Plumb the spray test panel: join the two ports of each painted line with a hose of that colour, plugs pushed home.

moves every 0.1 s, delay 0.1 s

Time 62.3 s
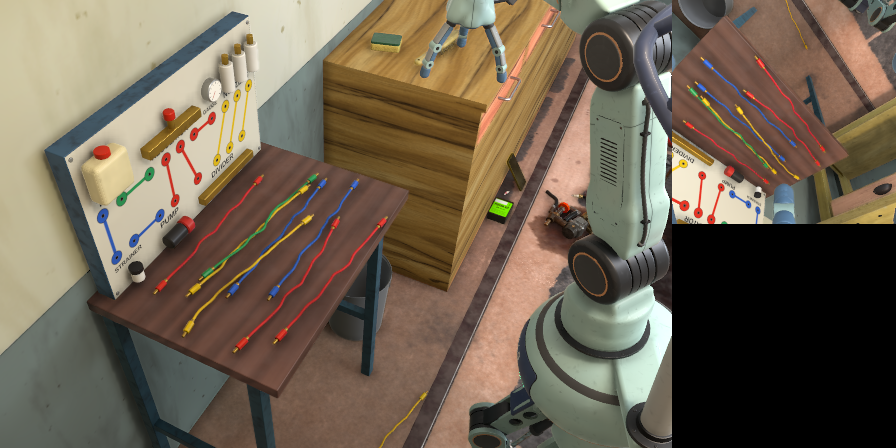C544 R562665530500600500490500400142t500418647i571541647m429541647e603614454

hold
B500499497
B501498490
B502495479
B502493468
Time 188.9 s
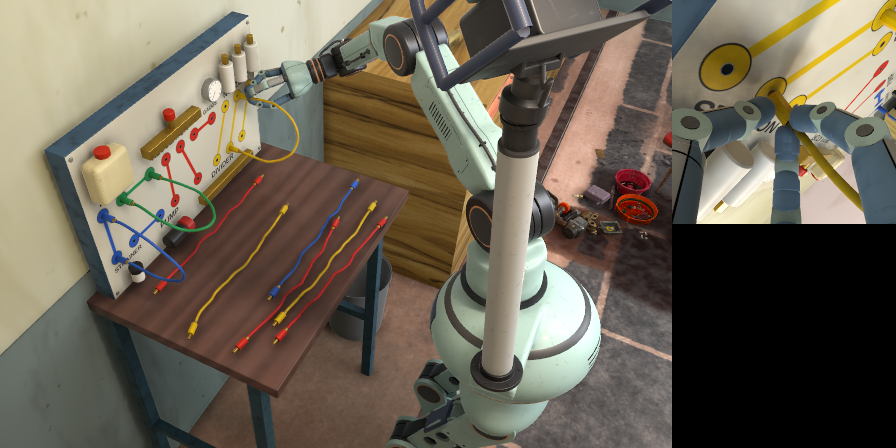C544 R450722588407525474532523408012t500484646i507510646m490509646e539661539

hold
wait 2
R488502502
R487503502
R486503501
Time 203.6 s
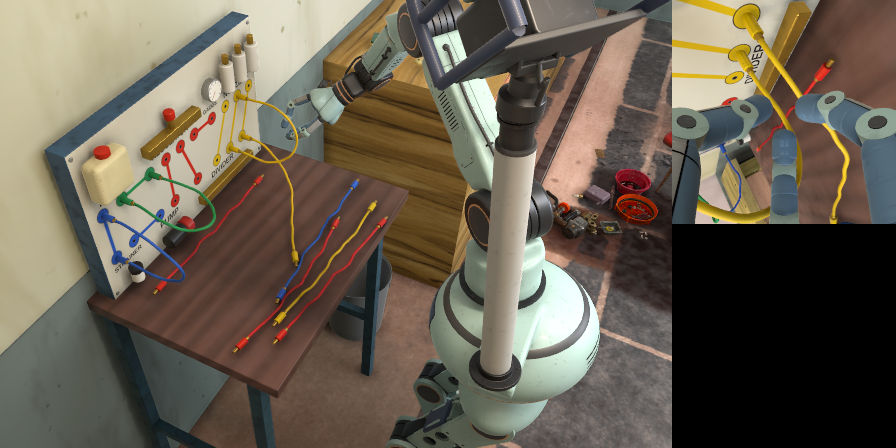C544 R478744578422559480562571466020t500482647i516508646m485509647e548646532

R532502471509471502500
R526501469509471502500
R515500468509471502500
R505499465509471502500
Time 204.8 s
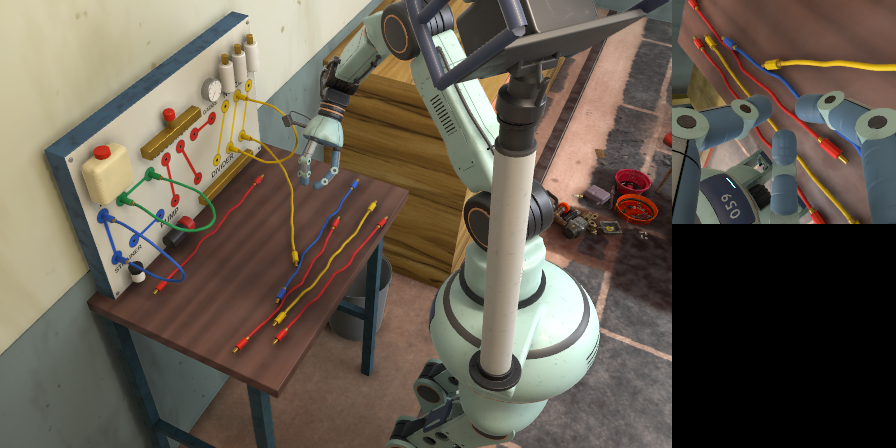C544 R485747532477573435529569566020t500482647i516508646m485509647e534643520

R483520467507473502500
R485525469506475502500
R490527481504484501500
R496526493
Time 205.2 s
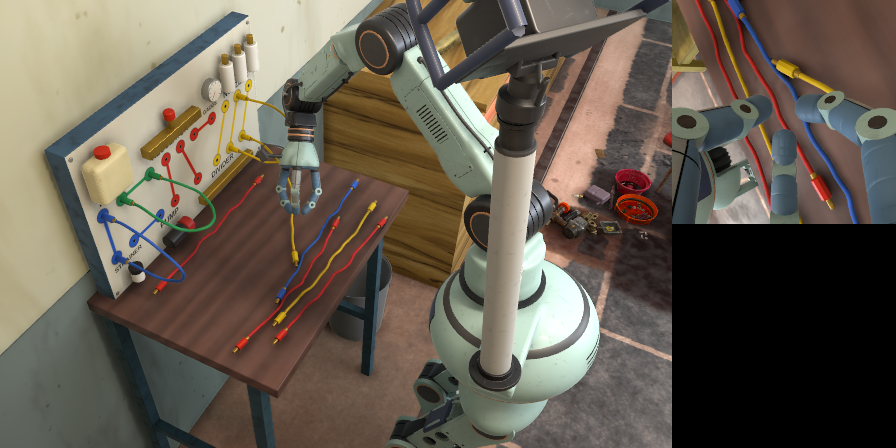C544 R479758518501579438498562579020t500482647i516508646m485509647e523648515

R500519500
R501511501
R500505500
R500502500
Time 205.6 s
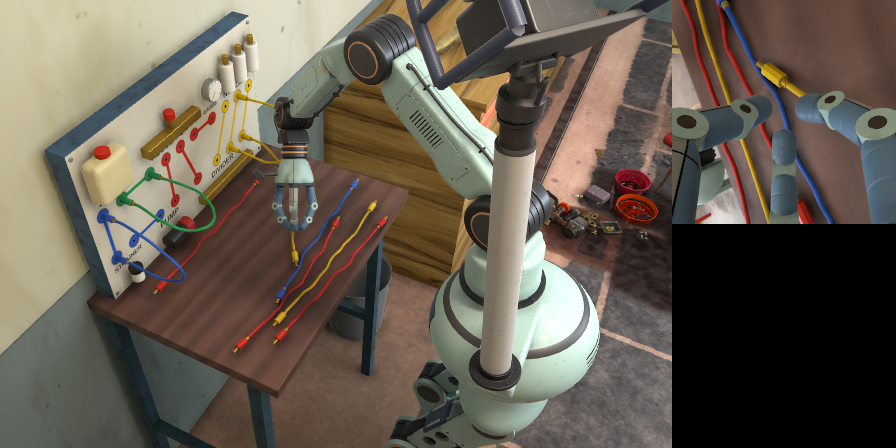C544 R479764518501579438498562579020t500482647i516508646m485509647e521651516

hold
hold
R500502497
R499505493
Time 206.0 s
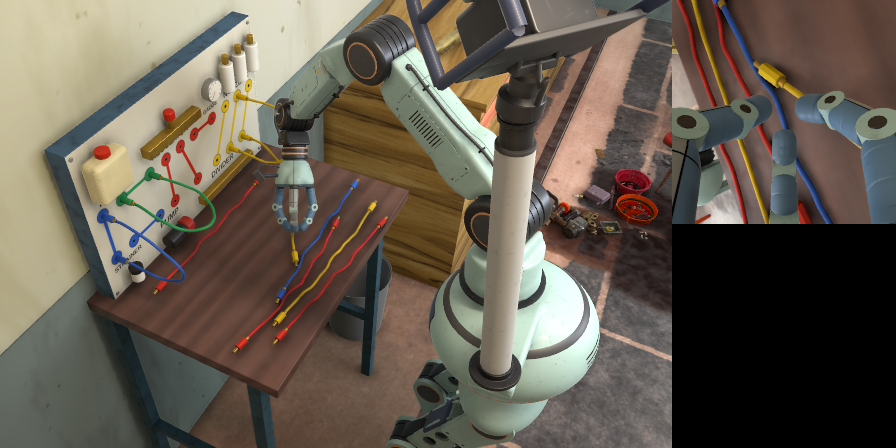C544 R479765517501579438498562579020t500482647i516508646m485509647e521651516

R499508489501499500500
R499510485
R499511484501499500500
R499512486
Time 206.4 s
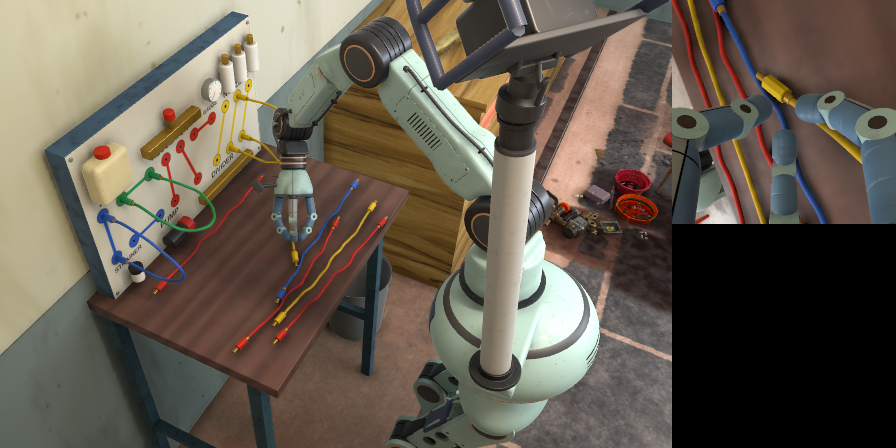C544 R479769512502579439497561579020t500482647i516508646m485509647e519651514

R499511490
R499510495
R500508499
R500506500
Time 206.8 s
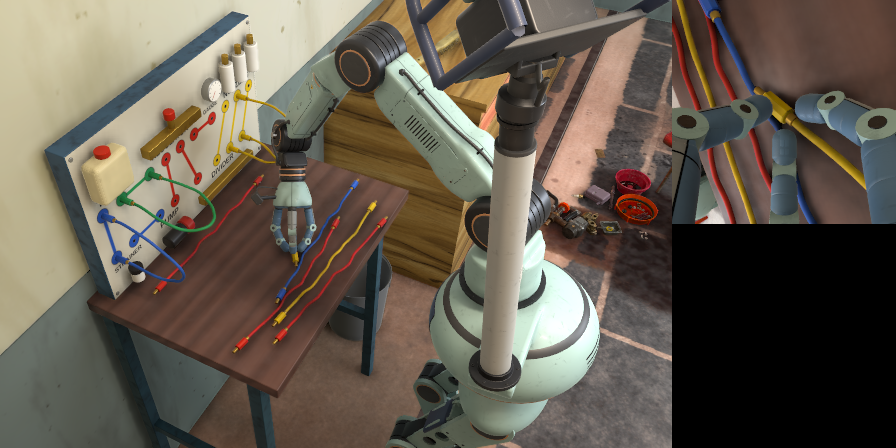C544 R478773509502579439497561579020t500482647i516508646m485509647e517654514

hold
hold
hold
Rt500502500i490495497m510494496
Rm511494496
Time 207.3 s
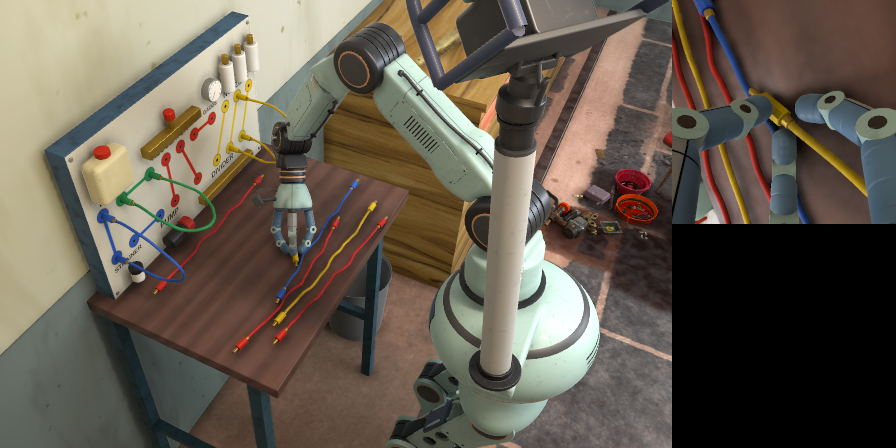C544 R478774509502580439497561579017t500483647i514508646m487508646e517654514

Rt500502500i490495497m510494496
Ri491495497m510495496
Rm509496496
Ri492497496
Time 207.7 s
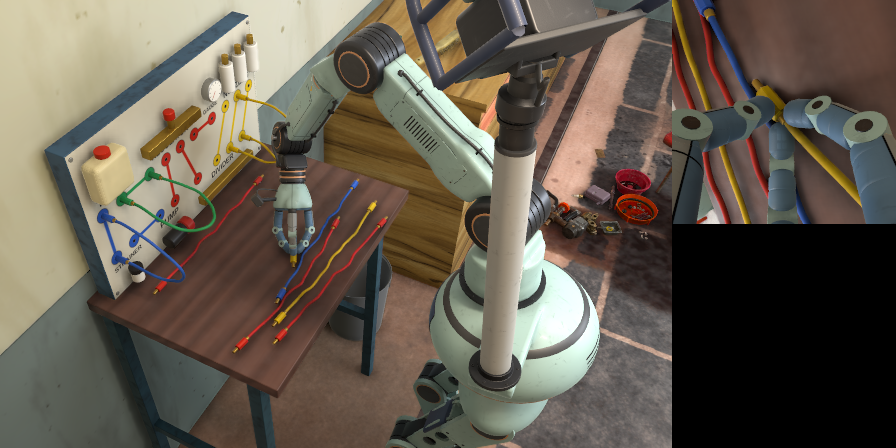C544 R478774509502580439497561579008t500484647i509503645m491503646e517654514

Rt500502499
hold
Rt500503499
Rt500503499
Rt500504499
hold
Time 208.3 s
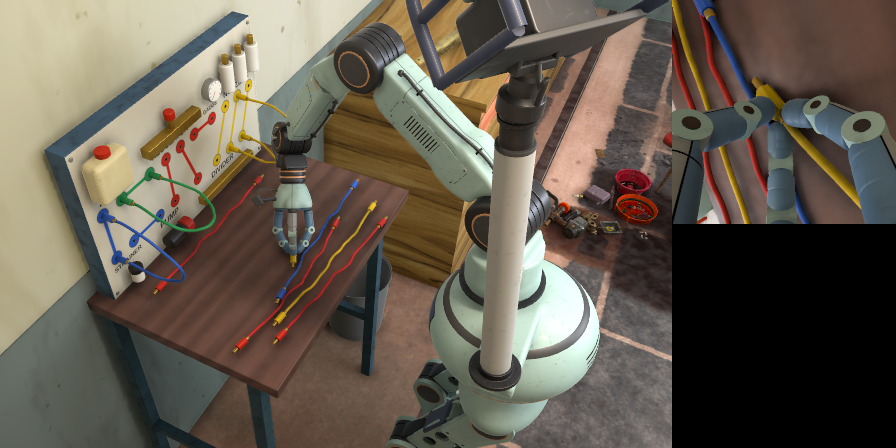C544 R478774509502580439497561579007t500485647i509503645m491503645e517654514

hold
R500497500t500503498
R500493499501499500500t500502498
R500488500
R500481502499502499500t500500499
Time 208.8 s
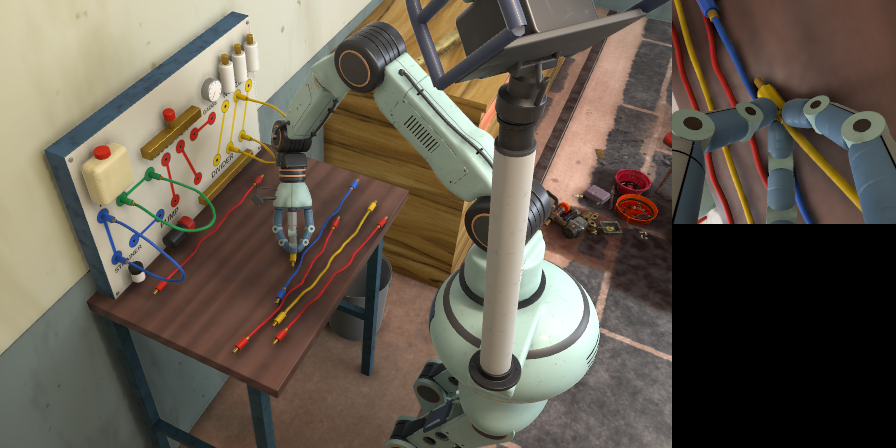C544 R478772509503580440496560580006t500486646i509503645m491503645e518652513

R502472510494510498500t500499500
R504465519489517496500t500499501
R505462525486522495500
R506462528485525494500t500500502
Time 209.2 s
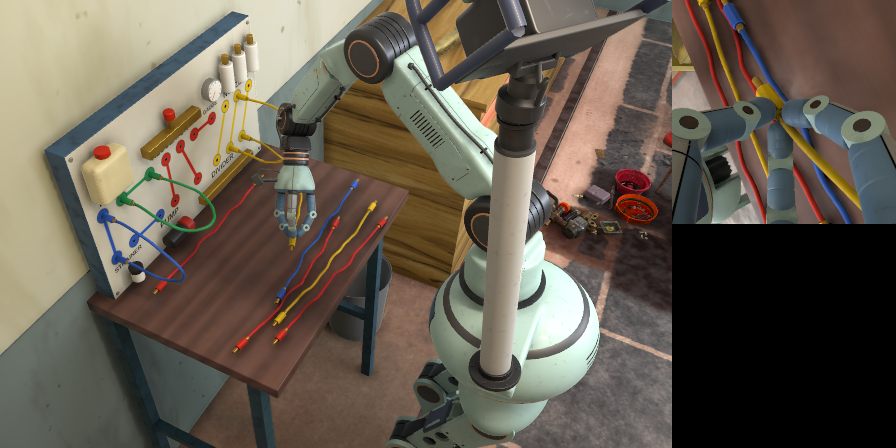C544 R479756515492572431517570570007t500484646i509502645m491502645e525648517

R506464529484525494500t500501501
R505465529484525495500t500501501
R505466530484525494500t500501500
R505467531484525494500t500500499
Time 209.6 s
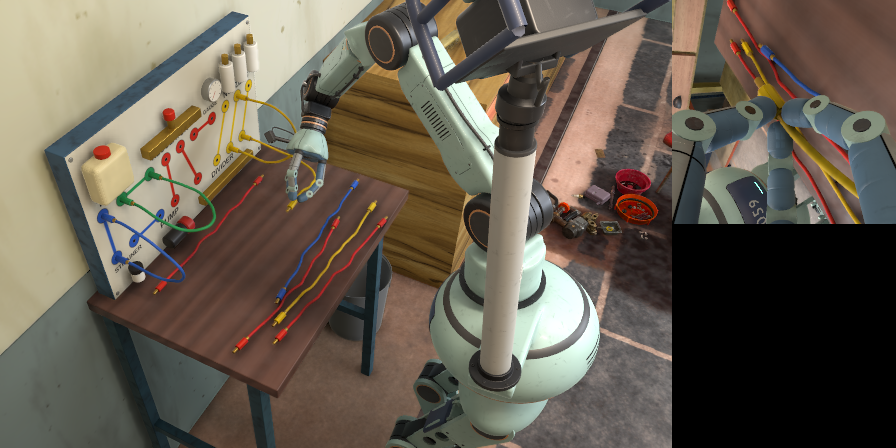C544 R481740528470556423546579540006t500485647i509502645m491502645e535646524

R504469531484525495500t500500498
R504471532483524495500t500499498
R503475534482524494500t500499498
R501479536482524494500
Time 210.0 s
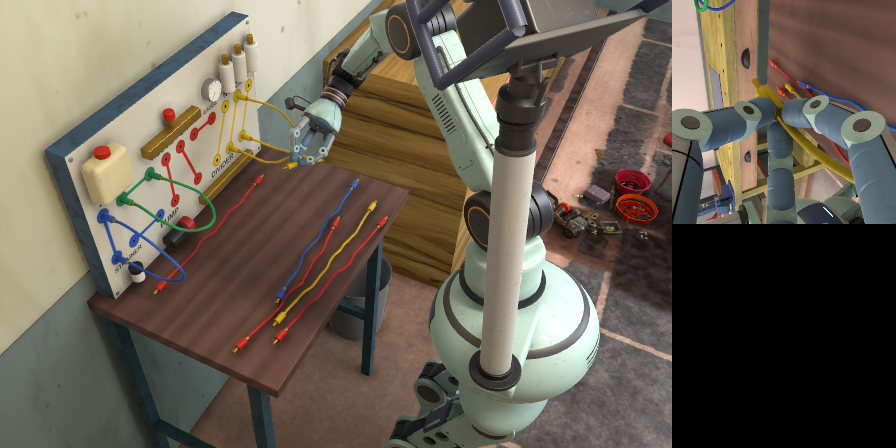C544 R481729540449543425559580506007t500484646i509502645m491502645e543645529

R499482538482524494500t500501500
R498484538482524495500t500503501
R498486539482524495500t500503502
R497487540482523495500t500503502
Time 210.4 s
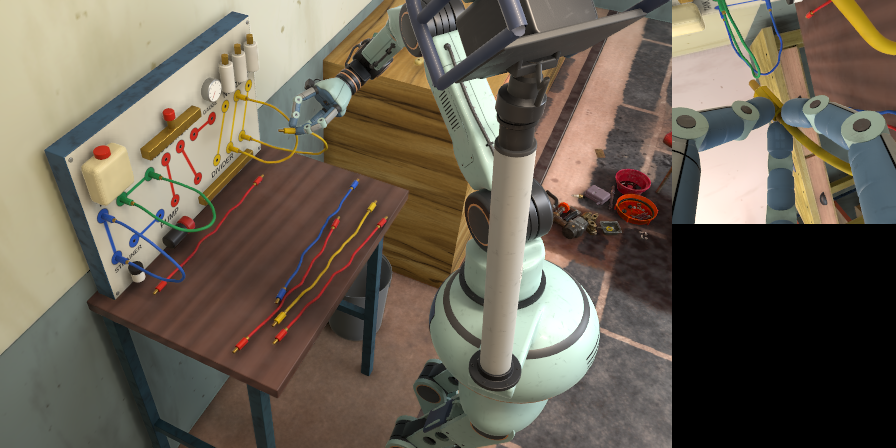C544 R480720557428530438561570463007t500485646i509502645m491502645e548647533

R496490540482523495500t500503502
R494492541481524494500t500501501
R491498539481523494500t500500499
R487505539481523494500t500498497
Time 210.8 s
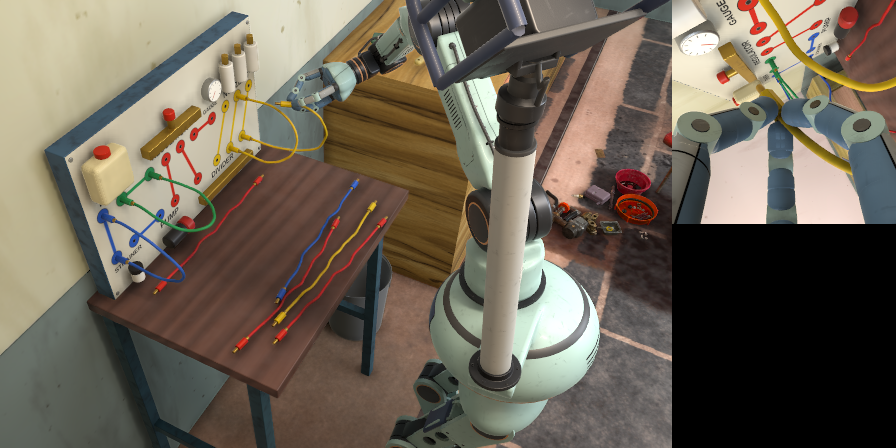C544 R476716578411523461545546424006t500486648i509502645m490502646e551649536

R479516536482521494500t500493498
R472521532485518495500t500493498
R471517524491512497500t500497499
R475507515497505498500t500502500
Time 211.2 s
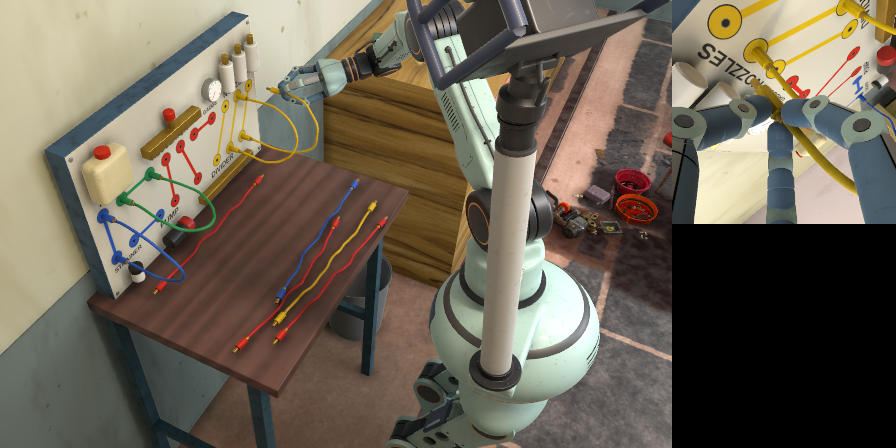C544 R467723591405523478527526407010t500480646i509502645m491502645e547656540

R483501508t500504501
R490500504t500504501
R495500502
hold
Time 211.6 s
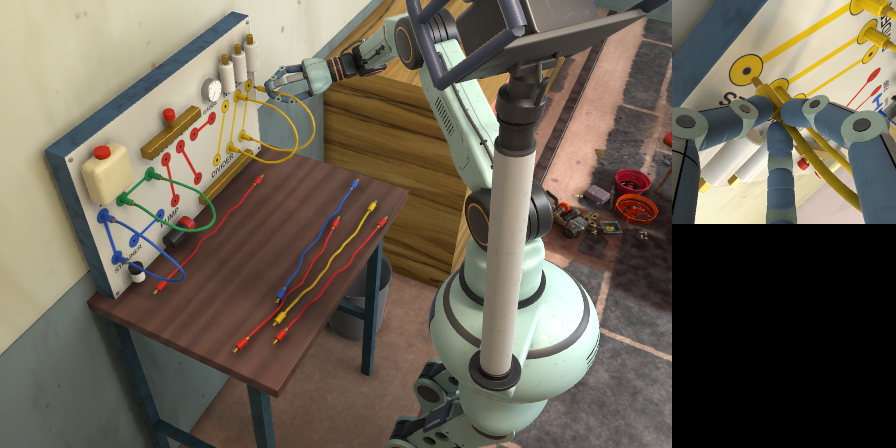C544 R461723594405524480526524407007t500483646i509502645m491502645e545658540

Rt500502500
Rt500503500
Rt500504500
R498500500t500504499
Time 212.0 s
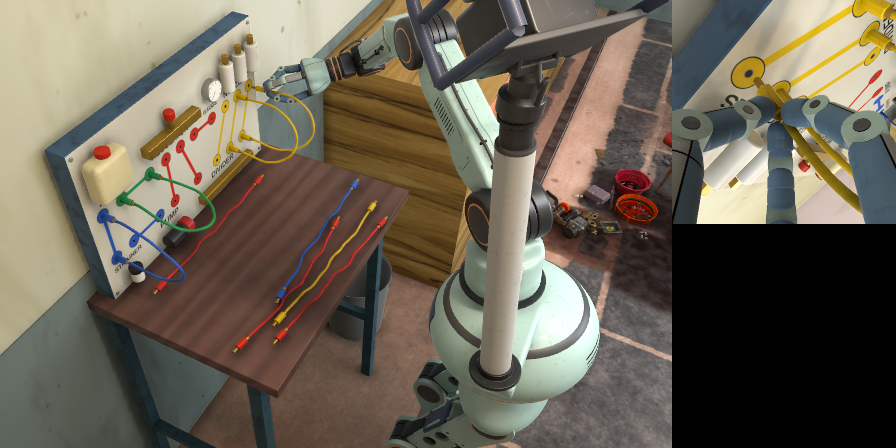C544 R460723594405524480526524406007t500485647i509502645m491502645e545658540

R496499501
R495499502t500502498
R495500502t500501497
R495500502t500500497
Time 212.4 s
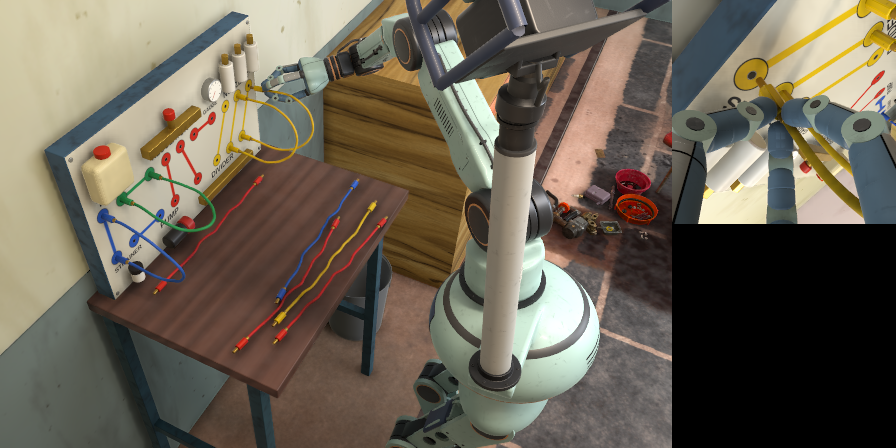C544 R459723595405524480526524407006t500485647i509502645m491502645e544659541

R496500502
R496500502t500500499
Rt500501501
R498500501t500501503
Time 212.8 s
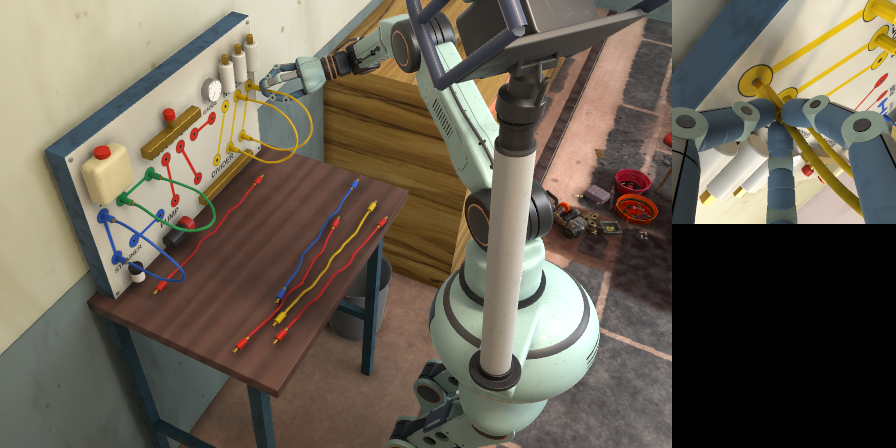C544 R457723596405524480526524407007t500485644i509502645m491502645e544660541

Rt500502504
hold
Rt500500502
Rt500498500
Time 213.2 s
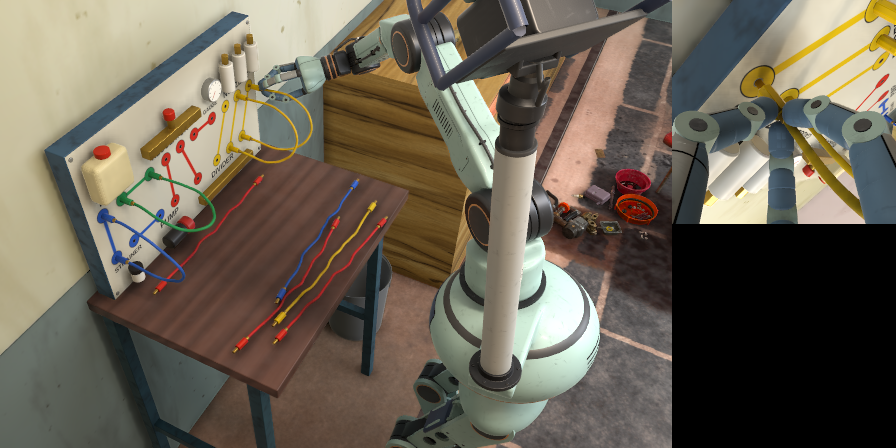C544 R457723596405524480526524406006t500487648i509503645m491503646e544660541

R497501501t500495498
R495501502t500492498
R494501503t500492498
R493501505t500499499i488496494
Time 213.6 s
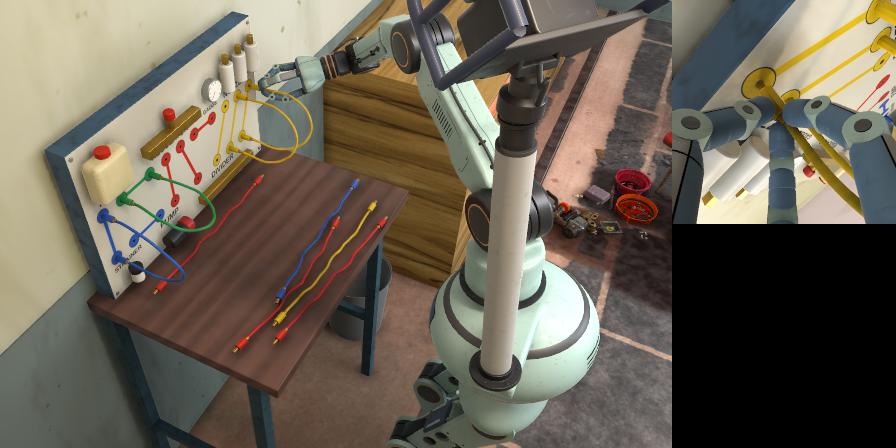C544 R457723596405524480526524407009t500481646i509503645m491503645e543661541

R493501505t500503501i487496494m510497495
R493500505t500505501i486497493m513495493
R491500505i485496492m514495492
R490500505i485496491
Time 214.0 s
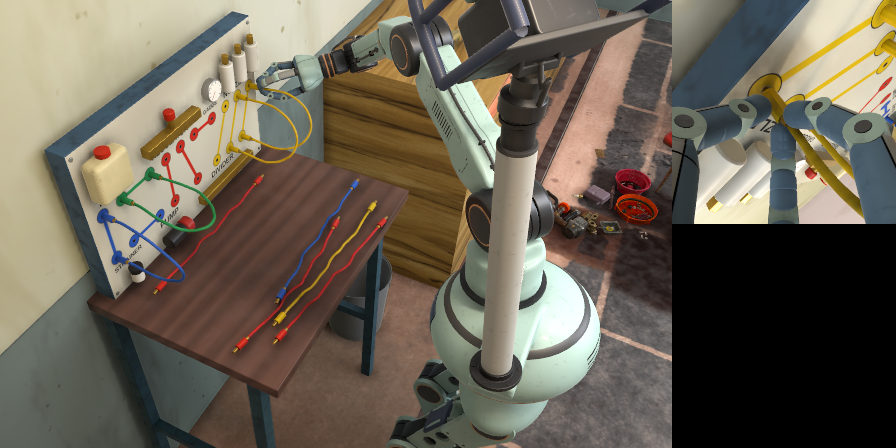C544 R455723598405524480526524407009t500484647i508505645m491506645e543663542

R489501505
R489501504i487493492
hold
hold
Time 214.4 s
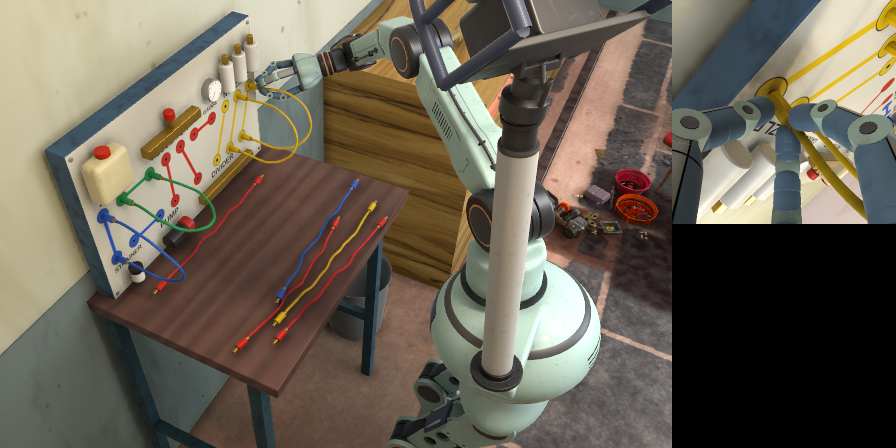C544 R455723599405524479527524407011t500484646i508508645m492509645e543664543

R490502503
R488503503
R487503502
R490503502
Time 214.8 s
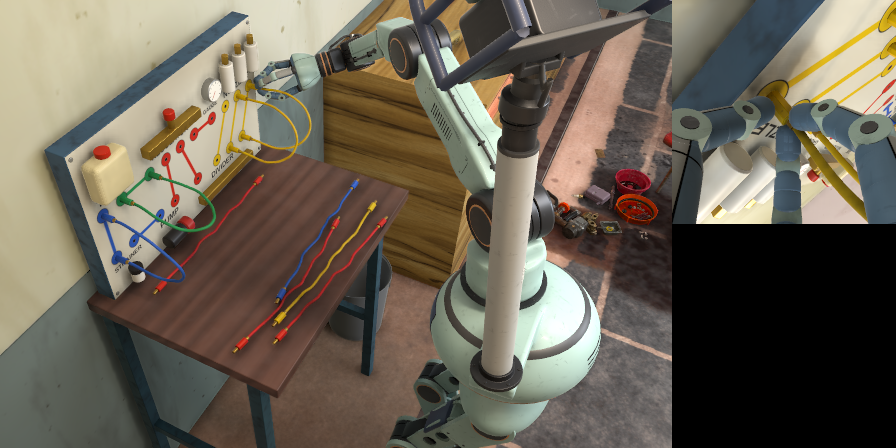C544 R454723599405524479527524407011t500484646i508508645m492509645e542665543

hold
hold
Rt500498500i508501502m494500501
R492501502i509501503m491500502
R494501501i510501503m490500502
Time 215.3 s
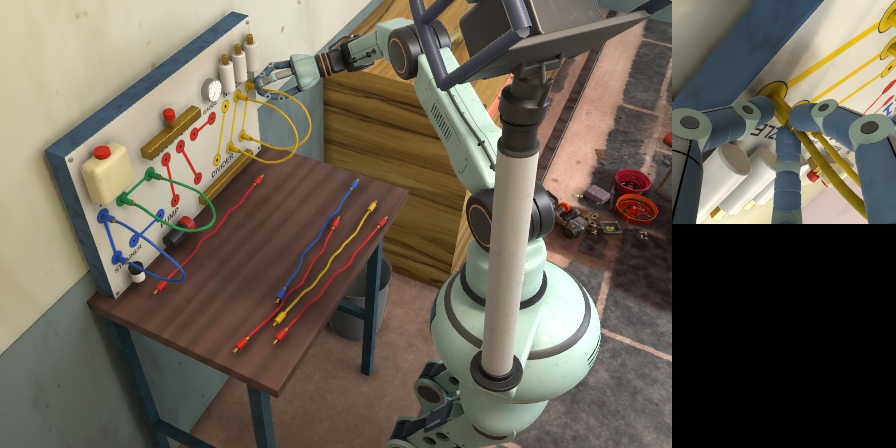C544 R454723599405524480526524407014t500483646i510509645m490510645e542665543

R498501500i508500502m491499502
R505500499i502500501m498500501
R508498499i498500500m502500500
R508498500
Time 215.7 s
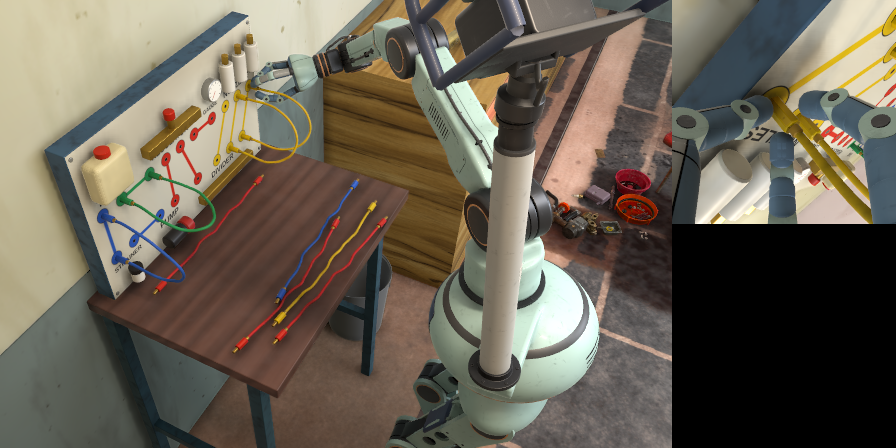C544 R453723599405524480526524407023t500482646i519509648m482509647e542664542

R508498501
R510498502
R512497502
R516497502i499500499
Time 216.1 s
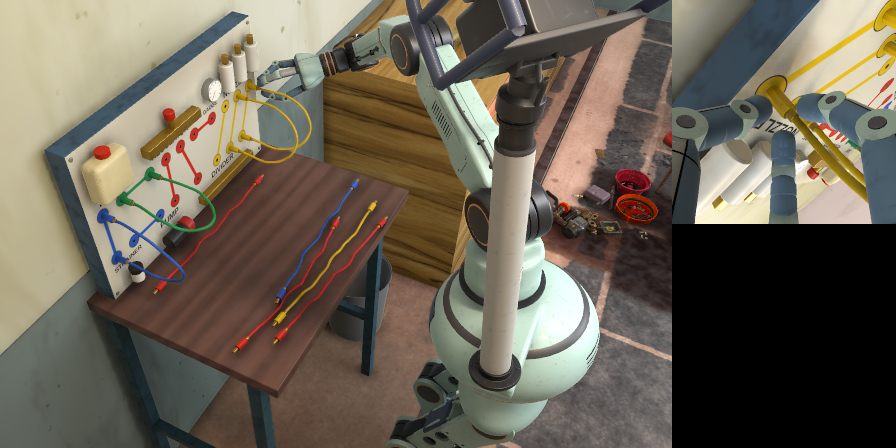C544 R458722599405524480526524406021t500482646i516509647m484509647e545662542

R520495502
R525488499503498500500
R528480494506494501500
R528475481511488501500
